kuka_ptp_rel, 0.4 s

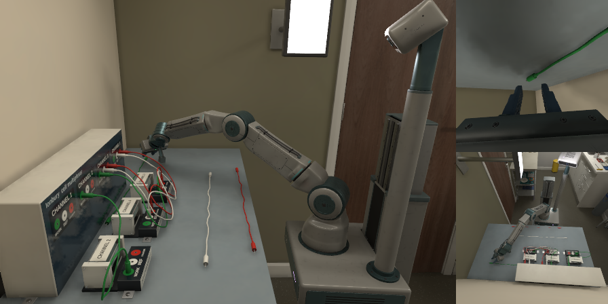R joints 27 55 1 54 -44 30 -125, 772 -439 45, 49 -62 -62, 78 63 -1, 34. Torso joints 369. Base. Camera 344 945 530, 4 -95 -32, -100 -5 2

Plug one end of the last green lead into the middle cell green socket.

PTP_REL {A1 1.48, A2 6.70, A3 2.22, A4 -9.74, A5 1.14, A6 2.24, A7 -3.97}
